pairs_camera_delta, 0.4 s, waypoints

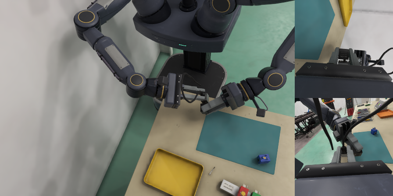R 183 -12 778, 99 14 4, -11 94 -33, 16. L 204 40 781, -84 46 28, -46 -34 -82, 29. Camera 1648, -18 -48 -86

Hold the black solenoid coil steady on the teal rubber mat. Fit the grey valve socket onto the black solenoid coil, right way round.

R: position x=-2 y=+10 z=-3 rotation rx=-4.9 ry=+0.6 rz=+3.0 grip=-16 | L: position x=+0 y=-6 z=+1 rotation rx=+0.5 ry=+0.5 rz=+0.3 grip=-28
